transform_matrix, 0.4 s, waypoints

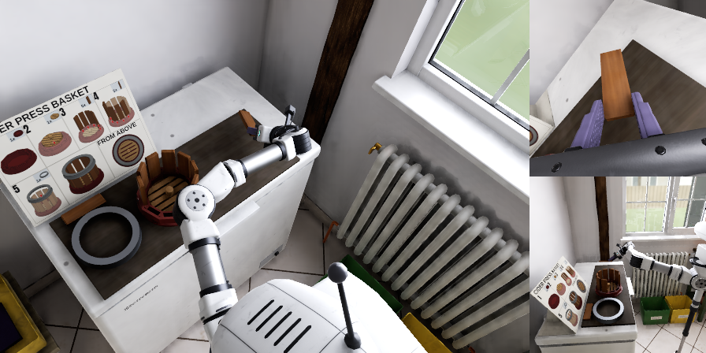R 812 -436 106, 79 3 -61, -28 -87 -41, 37. Base. Camera 109 158 1167, 42 -40 -82, -57 -82 11
matrix: 0.538 -0.282 0.795 0.812 -0.499 -0.866 0.030 -0.436 0.680 -0.412 -0.607 0.106; gripper: 0.037
base: 0.000 0.000 0.000

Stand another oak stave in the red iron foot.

matrix: 0.251 -0.634 0.731 0.752 -0.919 -0.394 -0.026 -0.346 0.305 -0.665 -0.682 0.146; gripper: 0.026
